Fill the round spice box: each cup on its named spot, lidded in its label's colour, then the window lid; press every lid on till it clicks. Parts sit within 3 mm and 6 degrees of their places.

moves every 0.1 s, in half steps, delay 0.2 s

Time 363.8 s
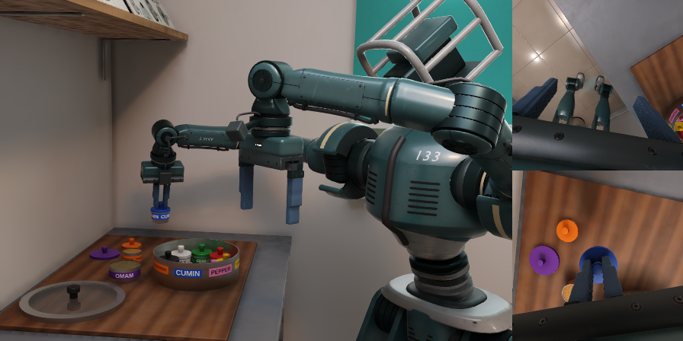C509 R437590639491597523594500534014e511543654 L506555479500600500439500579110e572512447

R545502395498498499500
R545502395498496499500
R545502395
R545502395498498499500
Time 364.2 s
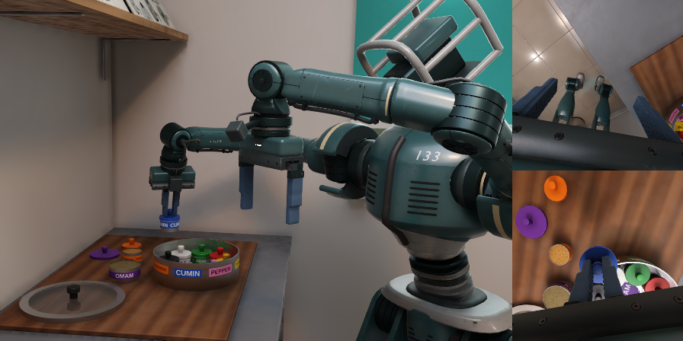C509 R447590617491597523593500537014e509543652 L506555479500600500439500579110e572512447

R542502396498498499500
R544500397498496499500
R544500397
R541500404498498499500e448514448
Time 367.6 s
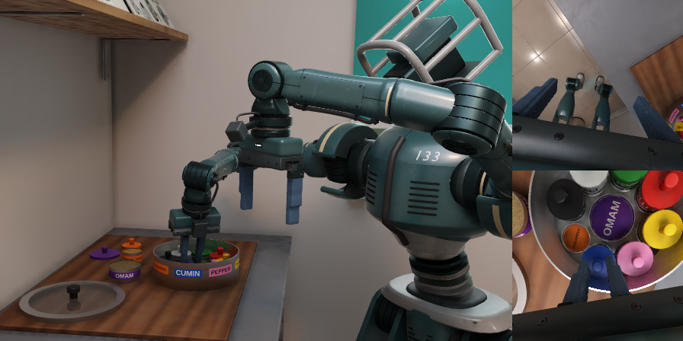C509 R463604579490597521591500541024e494550639 L506555479500600500439500579110e572512447

R440490588498498499512
R439500592
R439500592
R437500591500500500500
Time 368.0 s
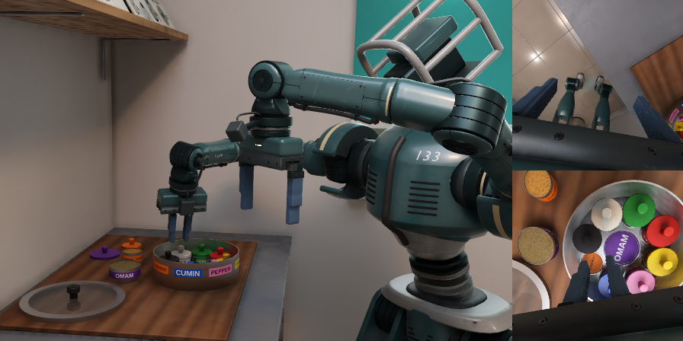C509 R451599597491598520591500541029e501547646 L506555479500600500439500579110e572512447

R437500591
R439500592500498500500
R438500594
R436500593498500499500
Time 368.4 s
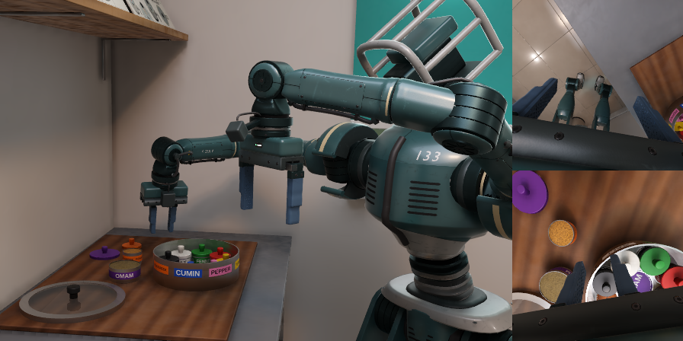C509 R438599617491598519591500541036e504545649 L506555479500600500439500579110e572512447

R437500591
R435502590500498500500
R438504589
R443516581500498500500
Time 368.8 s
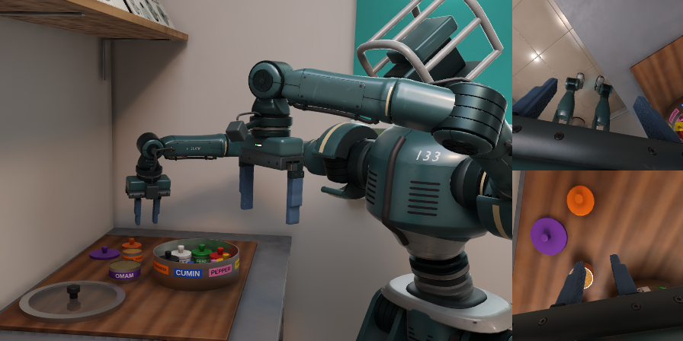C509 R424599637492598517591500541036e500547645 L506555479500600500439500579110e572512447

R450532570e452516448
R467542545500500500500e462514456
R486546518e479512476
R494530504e490506492
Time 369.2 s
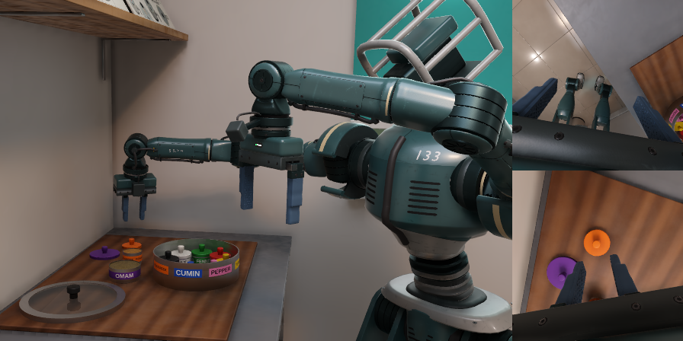C509 R413604654492598516591500542036e491551636 L506555479500600500439500579110e572512447

Re499504497
R499500497500498500500
hold
hold
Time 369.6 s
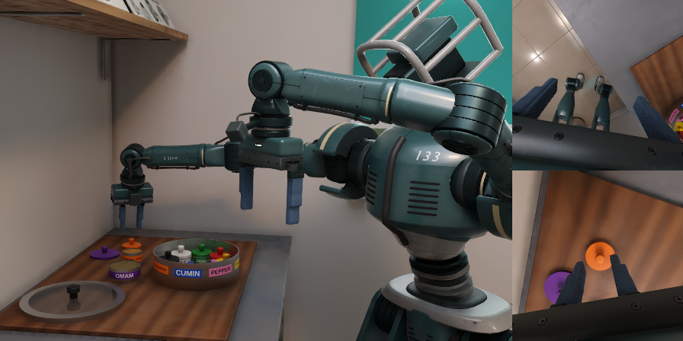C509 R412609655492598516591500542036e490552634 L506555479500600500439500579110e572512447

R502518501
R501538503
R501550503
R502550501500500500492
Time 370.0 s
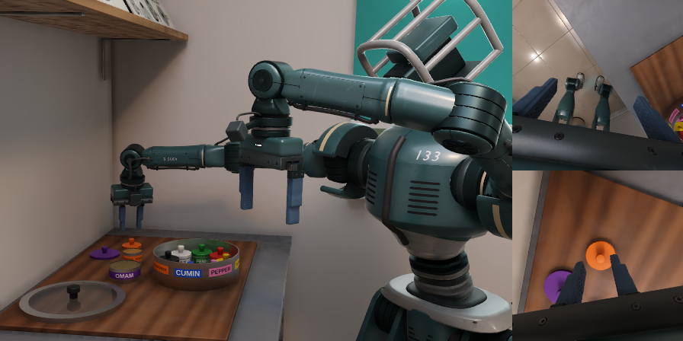C509 R412611655492598516590500543036e490553634 L506555479500600500439500579110e572512447

R502540501
R502526501
R500514500
hold
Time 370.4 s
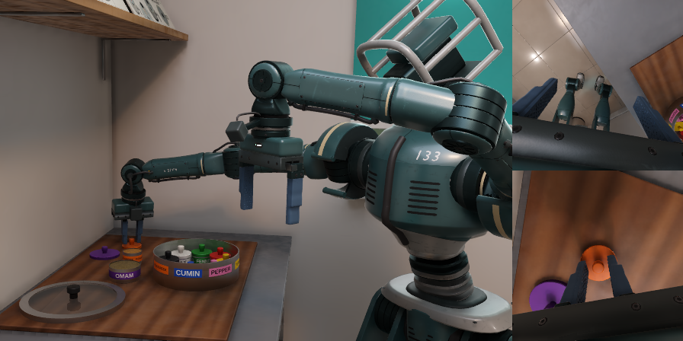C509 R412620656492598516590500543028e490556633 L506555479500600500439500579110e572512447

R500510500501500498472
hold
hold
hold
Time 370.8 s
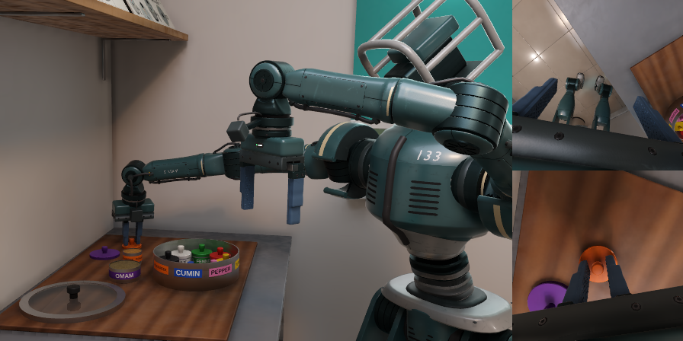C509 R412620656492598516590500543016e489556633 L506555479500600500439500579110e572512447

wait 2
R500488500
R500464500
R501430498500496500500
R501412487500490500500
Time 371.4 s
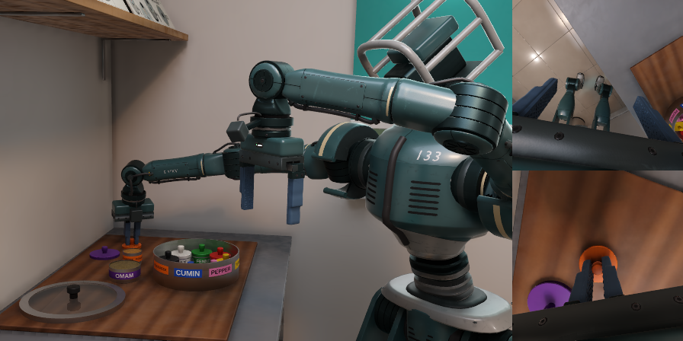C509 R412619656492598517590500543014e490555634 L506555479500600500439500579110e572512447

R506424464500488500500
R511448435500486500500
R512472417500486500500
R514490407498486499500
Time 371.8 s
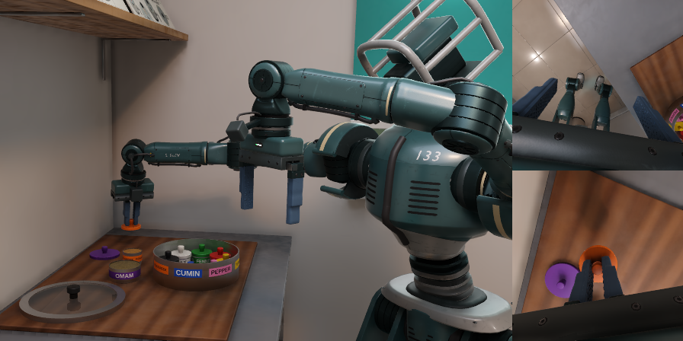C509 R413603650491598516587500550014e494550639 L506555479500600500439500579110e572512447

R516502407498486499500
R516502414498486499500
R513500432498490499500
R507502455500494500500
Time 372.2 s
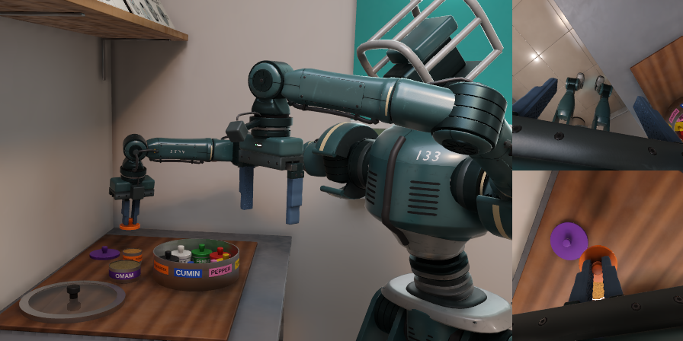C509 R416600630489598515581500559014e495549640 L506555479500600500439500579110e572512447

R502502479
R500500494
hold
hold
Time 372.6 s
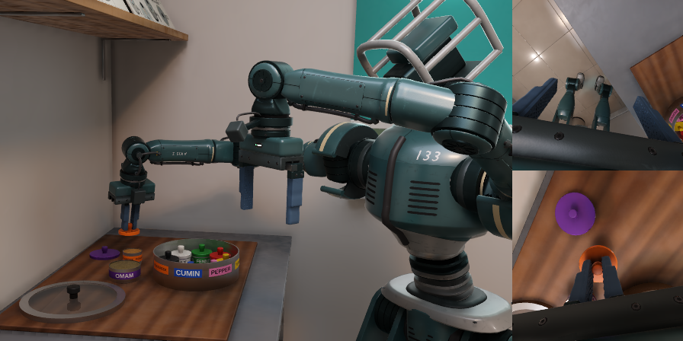C509 R418601622489598514579500562014e494550639 L506555479500600500439500579110e572512447

R507512492507500505500
R513522484513500512500
R515528478517498516500
R515530478518498514500
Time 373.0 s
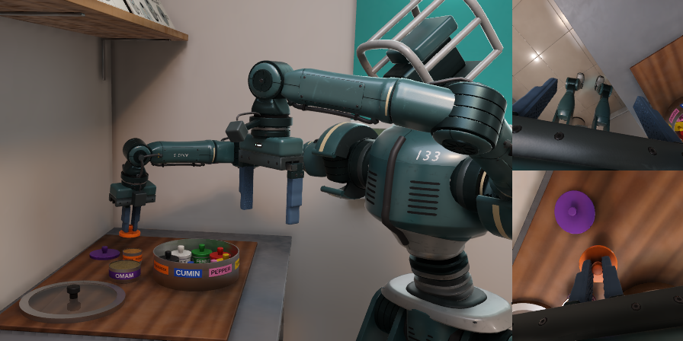C509 R419603620485597519579500562014e495550641 L506555479500600500439500579110e572512447

R512528486511500509500
R506526491
R501522498
R500518500500500500500
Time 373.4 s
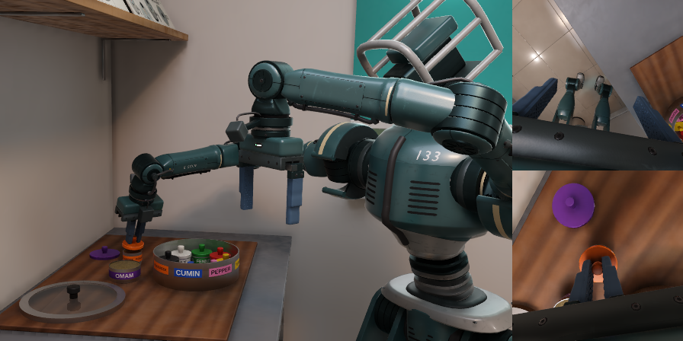C509 R421609617478593528578500562014e496550642 L506555479500600500439500579110e572512447

R497508503
R495502507
R495502507491500494500
R496506505484500487500
